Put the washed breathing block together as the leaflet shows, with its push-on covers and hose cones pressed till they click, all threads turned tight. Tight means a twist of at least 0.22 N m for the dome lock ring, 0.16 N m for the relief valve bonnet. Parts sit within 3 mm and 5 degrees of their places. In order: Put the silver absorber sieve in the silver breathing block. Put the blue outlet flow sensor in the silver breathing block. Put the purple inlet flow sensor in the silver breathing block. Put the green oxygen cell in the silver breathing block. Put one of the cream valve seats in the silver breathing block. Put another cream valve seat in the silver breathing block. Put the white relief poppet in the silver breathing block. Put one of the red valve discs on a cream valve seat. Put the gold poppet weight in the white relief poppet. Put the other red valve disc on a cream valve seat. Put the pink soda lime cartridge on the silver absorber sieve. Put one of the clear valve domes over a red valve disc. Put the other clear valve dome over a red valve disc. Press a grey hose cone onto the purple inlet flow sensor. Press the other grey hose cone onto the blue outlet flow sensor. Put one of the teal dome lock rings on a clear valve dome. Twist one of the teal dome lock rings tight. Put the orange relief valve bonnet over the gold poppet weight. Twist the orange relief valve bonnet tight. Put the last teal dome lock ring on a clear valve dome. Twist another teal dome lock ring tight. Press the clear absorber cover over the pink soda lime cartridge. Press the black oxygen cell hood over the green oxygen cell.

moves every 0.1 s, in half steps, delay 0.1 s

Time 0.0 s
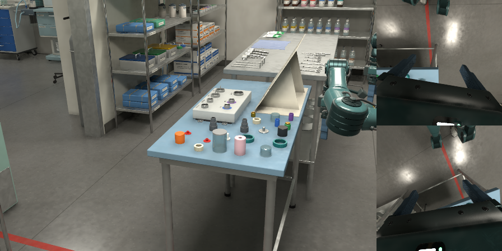C523 R676629619499600500443500418110e728587670 L616639562500600499444499417110e599595490

hold
B501501503
B503504512
B506509525
B509514537
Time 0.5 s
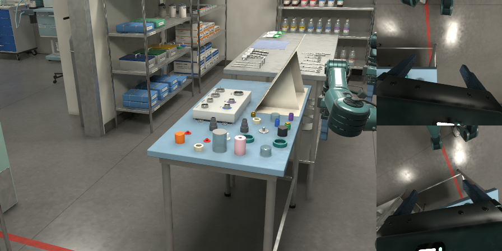C523 R673629617499600500445499416110e725587670 L614639559499600499446499416110e599595488

B511518547
B513521556
B515524564
B516526570
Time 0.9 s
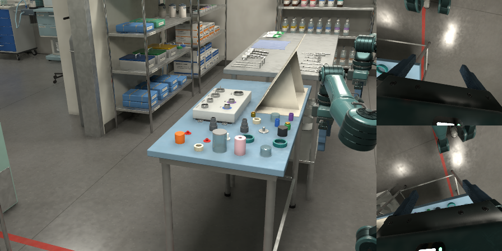C523 R653629605499600500459500409110e699587666 L604639538500600499459499409110e600595468

B517527574
B517528575
B517528575
B516527573
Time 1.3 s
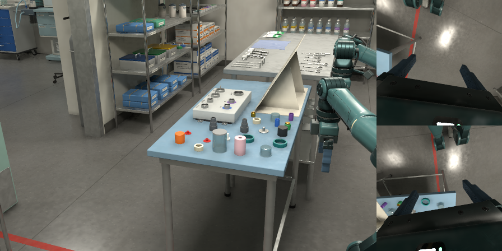C523 R627629582499600500480500402110e659587652 L594639506500600499481499402110e606595437

B515526569
B514523562
B513520554
B511516546
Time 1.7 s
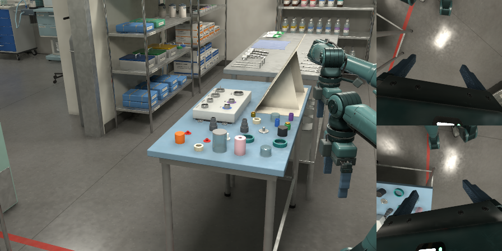C523 R609629557500600500501500400110e625587631 L593639476500600499502499400110e619595410

B508513535
B506508523
B503504511
B505502504
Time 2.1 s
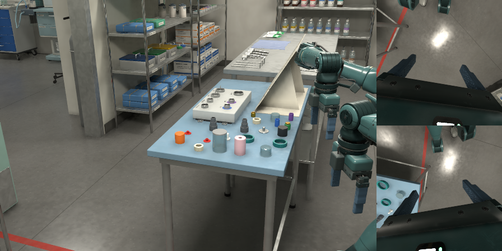C523 R603629544499600500510500401110e609587618 L594639462500600500511500401110e628595397

B513504502
B525508504
B537513507
B546516510
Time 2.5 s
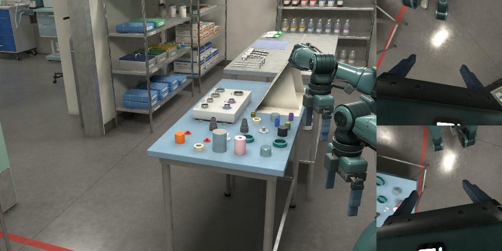C523 R596629540499600499511500401110e603587614 L588639458500600499512499401110e624595393

B553518511
B557520512
B560521512
B559520512
